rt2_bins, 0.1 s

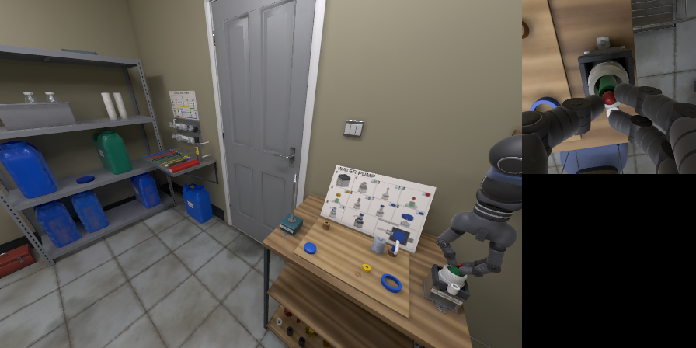R 793 -188 168, -1 -4 -100, -19 -98 4, 6, tips 0 -16 177, 15 14 178, -15 11 177. Base. Camera 128 53 641, 70 57 -42, 63 -78 -1

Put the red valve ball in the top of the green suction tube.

0 128 128 128 128 128 128 241 128 126 128 128 130 128 128 130 128 128 128 128
